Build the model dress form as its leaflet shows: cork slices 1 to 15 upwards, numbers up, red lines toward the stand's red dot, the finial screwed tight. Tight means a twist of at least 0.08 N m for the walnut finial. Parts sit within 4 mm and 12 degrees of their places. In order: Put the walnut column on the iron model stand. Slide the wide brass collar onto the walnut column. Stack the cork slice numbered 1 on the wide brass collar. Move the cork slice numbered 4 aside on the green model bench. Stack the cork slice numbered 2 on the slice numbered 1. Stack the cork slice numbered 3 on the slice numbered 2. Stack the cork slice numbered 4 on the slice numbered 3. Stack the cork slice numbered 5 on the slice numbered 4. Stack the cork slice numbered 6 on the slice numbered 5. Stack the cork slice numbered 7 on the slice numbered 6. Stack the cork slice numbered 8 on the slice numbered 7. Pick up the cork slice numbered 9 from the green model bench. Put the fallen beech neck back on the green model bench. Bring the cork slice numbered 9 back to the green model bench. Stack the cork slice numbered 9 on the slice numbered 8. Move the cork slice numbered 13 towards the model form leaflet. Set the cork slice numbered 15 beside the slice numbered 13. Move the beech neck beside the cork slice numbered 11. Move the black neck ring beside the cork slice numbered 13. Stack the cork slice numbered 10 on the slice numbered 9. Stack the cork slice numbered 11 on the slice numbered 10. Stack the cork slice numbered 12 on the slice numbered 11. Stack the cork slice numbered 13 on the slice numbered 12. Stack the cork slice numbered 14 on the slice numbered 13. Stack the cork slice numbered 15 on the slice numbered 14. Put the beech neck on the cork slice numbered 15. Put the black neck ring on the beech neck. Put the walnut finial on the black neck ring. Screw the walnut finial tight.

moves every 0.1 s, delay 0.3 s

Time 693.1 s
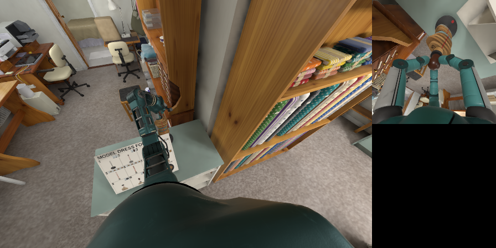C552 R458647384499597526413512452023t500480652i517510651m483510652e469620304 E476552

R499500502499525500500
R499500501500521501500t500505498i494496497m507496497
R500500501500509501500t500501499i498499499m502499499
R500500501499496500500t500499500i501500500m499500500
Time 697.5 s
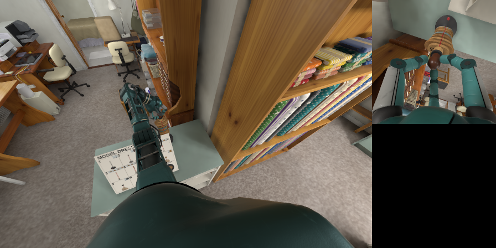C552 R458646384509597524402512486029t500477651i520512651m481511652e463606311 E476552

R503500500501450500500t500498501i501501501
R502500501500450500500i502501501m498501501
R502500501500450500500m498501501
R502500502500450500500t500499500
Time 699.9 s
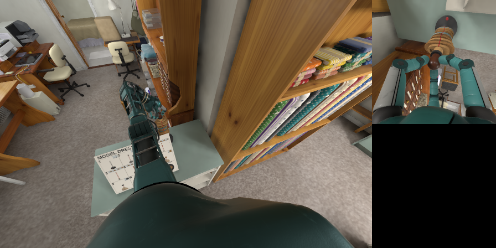C552 R458647384516596521402513512023t500479652i517510651m483510651e461599314 E476552

R502500499500471500500t500498500i501501500m498501500
R502500499500464500500m498501500
R502501499500459500500i501500499
R503501500500456500500
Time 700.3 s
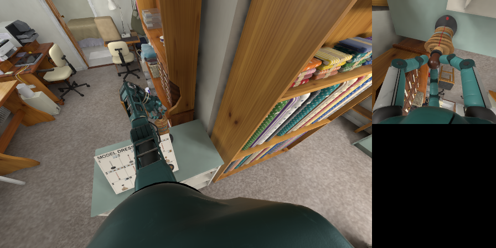C552 R458647384511597523401512497028t500477652i519511652m482511652e462602313 E476552

R503500500501455500500t500499500
R502500500501454500500i501501501m499501501
R502500500500455500500t500499500
R502500501500455500500t500499500i501501501m498501500
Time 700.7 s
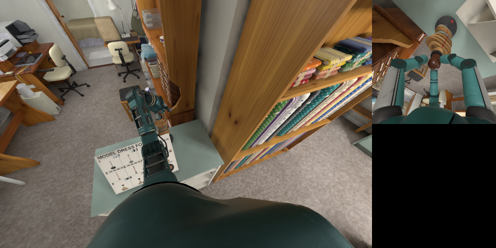C552 R458647384496597525421512440030t500476652i520512651m480511652e469619305 E476552

R502500502501457500500t500502500i499500500m502499500
R501500501501471500500t500505500i496498500m504498500
hold
Rt500505500i496498500m504498500
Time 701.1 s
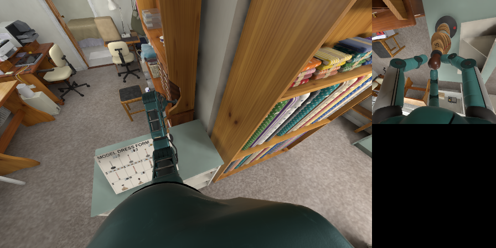C552 R458647384482597518475513404033t500475652i521512652m479512652e478626302 E476552

Rt500501500i499499500m502499499
Rt500503498i495497497m506496497
Rt500507497i490494495m510494495
Rt500509496i488493494m512493494
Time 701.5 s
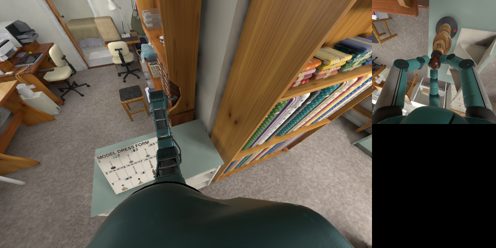C552 R458646384479597515492514401026t500480653i519511653m481511653e482626302 E476552

R500500500500501500500
R500500499500514500500
R499500499500528500500
R499500499500536500500
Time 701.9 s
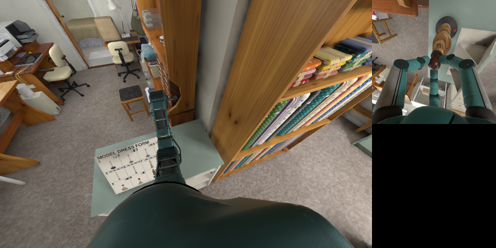C552 R458647384479597515492513401023t500481652i518510652m482510652e482626302 E476552

R498500499500538500500
R498500500500538500500
R498500500500538500500i491495496
R498500500500538500500
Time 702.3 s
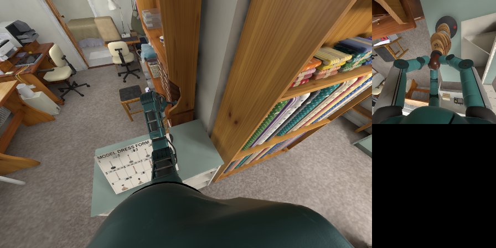C552 R458647384486597522453513413023t500480652i517510651m482510652e477626301 E476552

R498500501500539500500
R498500501499539500500
R498500501499538500500
R499500501500533500500
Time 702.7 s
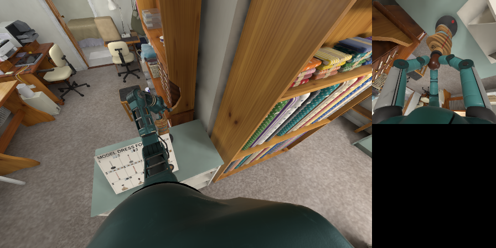C552 R458647384499596526414513450023t500480652i517510651m482510652e469620304 E476552

R499500501500528500500
R499499501500525500500t500508496i492495496m508495496
R500499500500516500500t500503499i497498499m503498499
R500499500500506500500t500499500i501500500m499500500
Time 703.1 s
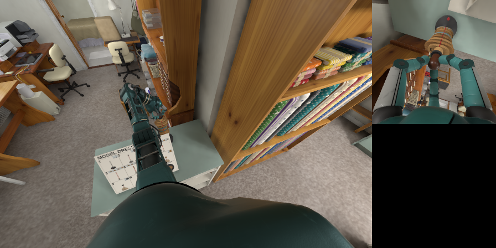C552 R458647384512597523401513499023t500480652i518510651m483510652e462606311 E476552

Rm499501500
Rt500498500i501501500m498501500
Rt500498500i502501500m498501500
Rt500495500i504502500m496502500
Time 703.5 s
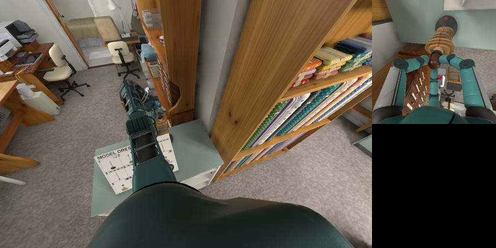C552 R458646384517597520402513518026t500479653i519511652m482510652e460593316 E476552

Rm496502500
R500501500t500497500
hold
hold
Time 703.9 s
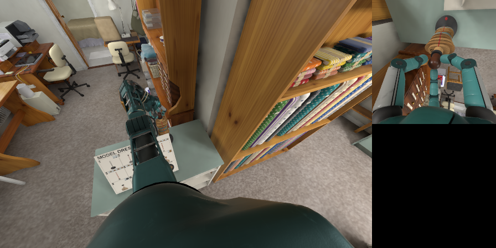C552 R458646384516597520402513518033t500475653i522513652m479512652e460593316 E476552

Ri501500501
hold
Rm499501500
hold
R500499500
R500496500500492500500
R500491499500483500500
R500487497500477500500
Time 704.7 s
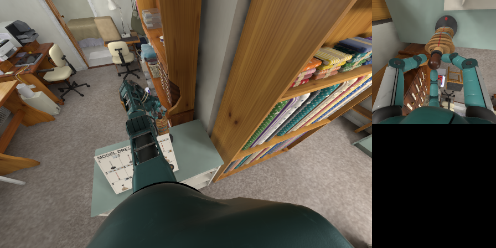C552 R458647384516597520402513518038t500473653i524514653m476514652e460593316 E476552

R500480496500474500500
R498473495501477498500t500495500i504502500m496502501
R493466495502485496500t500489500i509505500m491505501
R486460495503492494500t500485500i513507500m487507500
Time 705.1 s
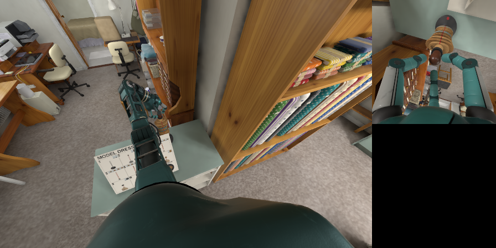C552 R457641384509597524402512487038t500473653i524514653m476514652e462607311 E476552

R482457494503495493500
R482460492503496494500
R486468492503497495500
R492479494502498497500
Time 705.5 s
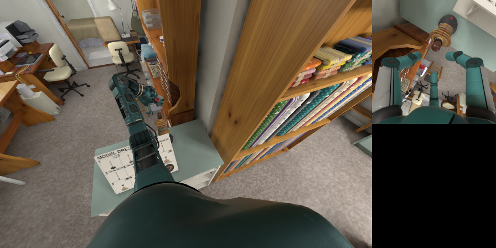C552 R453627382511595529406519473062t500460653i534519653m466519653e460607309 E476552

hold
R500498500
hold
hold
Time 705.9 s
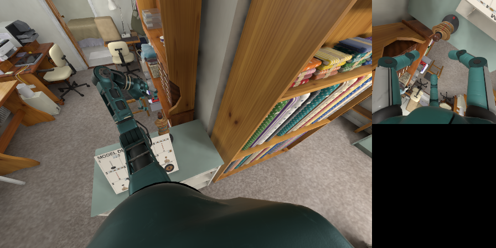C552 R449615379515593533408526469069t500457653i537521653m463521652e454602309 E476552

hold
hold
hold
hold
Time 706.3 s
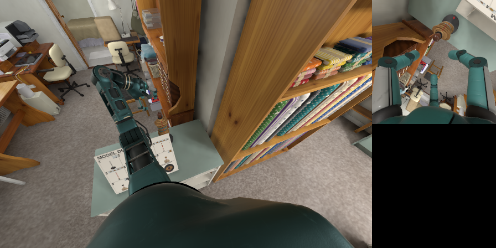C552 R449615379515593532408526469069t500457653i537522653m463521652e453602309 E476552

hold
hold
hold
hold
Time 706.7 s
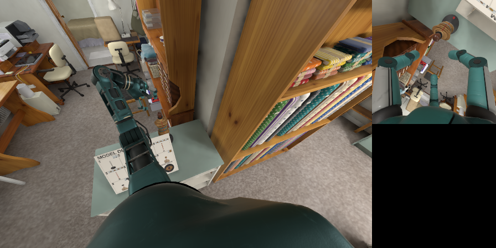C552 R449615379515593532408526470069t500457653i537522653m463521652e453602309 E476552

hold
hold
hold
hold
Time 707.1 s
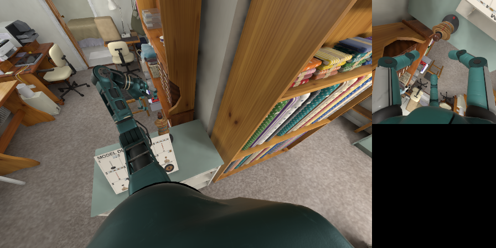C552 R449615379515593532408526470069t500457653i537522653m463521652e453602309 E476552

done
